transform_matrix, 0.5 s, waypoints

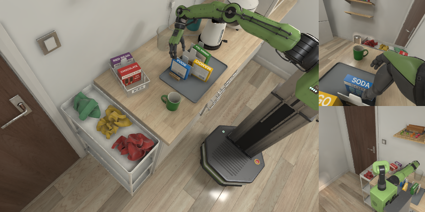R 215 -662 173, -5 39 -92, 99 12 0, 77, tips 15 0 125, 24 93 125, 6 92 126, -10 40 66. Base. Camera 985 -147 1049, -41 -31 -85, -72 68 10
matrix: -0.110 0.993 -0.049 0.215 0.913 0.120 0.390 -0.662 0.393 -0.002 -0.919 0.173; gripper: 0.077; thumb: 0.015 0.000 0.125; index: 0.024 0.093 0.125; middle: 0.006 0.092 0.126; ring: -0.010 0.040 0.066
base: 0.000 0.000 0.000

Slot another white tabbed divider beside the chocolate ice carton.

matrix: -0.113 0.992 -0.050 0.216 0.913 0.123 0.389 -0.662 0.392 -0.002 -0.920 0.173; thumb: 0.014 0.000 0.124
base: -0.119 0.000 0.000
